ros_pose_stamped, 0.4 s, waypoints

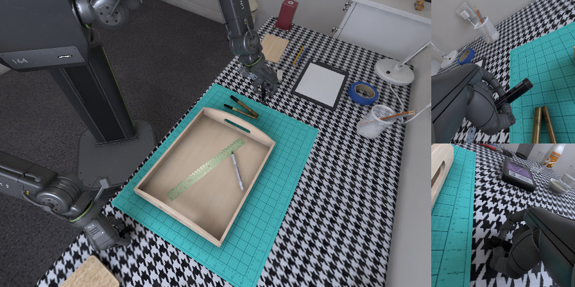R 611 141 1, -8 29 -96, 97 26 0, 4, tips 16 26 91, 20 48 92, 5 38 53, -9 36 47, -18 35 43. L 281 652 92, 8 -3 -100, -33 -94 0, 4, tips 15 -27 91, 16 -49 92, 5 -38 53, -9 -36 47, -18 -35 43. Camera 785 307 665, -51 19 -84, 26 96 6
right_pose: {position: {x: 0.6113, y: 0.1408, z: 0.0014}, orientation: {x: -0.603, y: -0.783, z: -0.091, w: 0.118}}
right_gripper: {position: 0.0040}
right_thumb: {thumb_x: 0.0158, thumb_y: 0.0261, thumb_z: 0.0907}
right_index: {index_x: 0.0200, index_y: 0.0476, index_z: 0.0919}
right_middle: {middle_x: 0.0050, middle_y: 0.0377, middle_z: 0.0527}
right_ring: {ring_x: -0.0087, ring_y: 0.0363, ring_z: 0.0471}
right_little: {little_x: -0.0185, little_y: 0.0352, little_z: 0.0431}
left_pose: {position: {x: 0.2806, y: 0.6516, z: 0.0923}, orientation: {x: 0.985, y: -0.166, z: 0.040, w: 0.008}}
left_gripper: {position: 0.0036}
left_thumb: {thumb_x: 0.0150, thumb_y: -0.0269, thumb_z: 0.0906}
left_index: {index_x: 0.0163, index_y: -0.0485, index_z: 0.0921}
left_middle: {middle_x: 0.0052, middle_y: -0.0377, middle_z: 0.0525}
left_ring: {ring_x: -0.0088, ring_y: -0.0357, ring_z: 0.0473}
left_little: {little_x: -0.0183, little_y: -0.0351, little_z: 0.0427}

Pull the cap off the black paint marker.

right_pose: {position: {x: 0.6112, y: 0.1412, z: 0.0011}, orientation: {x: -0.597, y: -0.788, z: -0.091, w: 0.120}}
right_gripper: {position: 0.0000}
right_thumb: {thumb_x: 0.0185, thumb_y: 0.0374, thumb_z: 0.0856}
right_index: {index_x: 0.0173, index_y: 0.0370, index_z: 0.0849}
right_ring: {ring_x: -0.0080, ring_y: 0.0348, ring_z: 0.0476}
right_little: {little_x: -0.0182, little_y: 0.0353, little_z: 0.0432}
left_pose: {position: {x: 0.2694, y: 0.6761, z: 0.0592}, orientation: {x: 0.999, y: -0.032, z: 0.037, w: 0.003}}
left_gripper: {position: 0.0000}
left_thumb: {thumb_x: 0.0161, thumb_y: -0.0370, thumb_z: 0.0864}
left_index: {index_x: 0.0168, index_y: -0.0377, index_z: 0.0863}
left_ring: {ring_x: -0.0090, ring_y: -0.0359, ring_z: 0.0472}
left_little: {little_x: -0.0174, little_y: -0.0336, little_z: 0.0437}
